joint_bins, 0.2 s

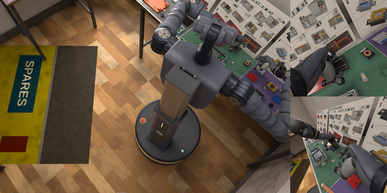R joints 8 62 -10 113 108 -57 11, 432 -211 923, -30 72 -63, 92 38 0, 2, tips 17 34 106, 18 60 108, 6 43 74, -10 40 66, -21 39 59. L joints 80 16 -96 101 43 -69 85, 521 -70 853, -3 -13 -99, -98 22 0, 32, tips 16 -14 110, 16 -79 108, 6 -44 68, -10 -42 61, -21 -40 54. Torso joints 642. Base. Camera -596 -141 2164, 33 22 -92, 62 -79 4

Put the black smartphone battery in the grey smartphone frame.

128 128 128 127 128 128 128 7 128 128 128 128 128 128 128 128 128 128 128 128 128 128 128 132 141 127 158 127 110 138 45 128 126 127 128 130 127 128 128 127 128 128 126 127 128 127 128 128 128 128
